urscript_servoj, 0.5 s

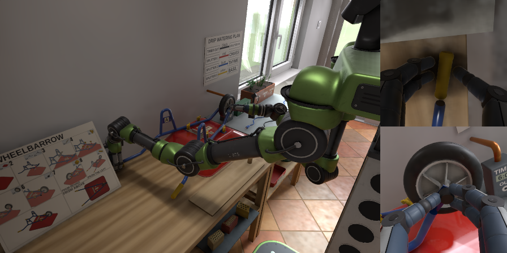R joints 24 -8 131 -104 63 -123, 574 -280 178, 98 -3 -20, -9 -94 -33, 10, tips 0 -12 143, 12 16 147, -12 15 147. L joints 10 52 48 9 -62 154, 803 352 19, -1 14 -99, 98 -20 -4, 25, tips 0 22 145, 12 -21 147, -12 -20 147. Torso joints 462. Base. Camera -49 811 730, 57 -67 -48, -76 -66 1
servoj([0.4233, -0.1458, 2.2848, -1.8162, 1.1000, -2.1383]) # right
rq_move(234) # right
set_thumb([0.000, -0.012, 0.143]) # right
set_index([0.012, 0.016, 0.147]) # right
set_middle([-0.012, 0.015, 0.147]) # right
servoj([0.1731, 0.9109, 0.8294, 0.1505, -1.0823, 2.6864]) # left
rq_move(204) # left
set_thumb([0.000, 0.022, 0.145]) # left
set_index([0.012, -0.021, 0.147]) # left
set_middle([-0.012, -0.020, 0.147]) # left
set_torso([0.462])
set_base([0.000, 0.000, 0.0000])

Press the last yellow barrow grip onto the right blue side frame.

servoj([0.4252, -0.1440, 2.2840, -1.8142, 1.1046, -2.1376]) # right
rq_move(254) # right
set_thumb([0.000, 0.008, 0.133]) # right
set_index([0.012, 0.002, 0.143]) # right
set_middle([-0.012, -0.007, 0.137]) # right
servoj([0.1712, 0.9072, 0.8348, 0.1413, -1.0829, 2.6987]) # left
rq_move(217) # left
set_thumb([0.000, 0.017, 0.144]) # left
set_index([0.012, -0.016, 0.146]) # left
set_middle([-0.012, -0.016, 0.146]) # left
set_base([0.000, 0.000, 0.0001])
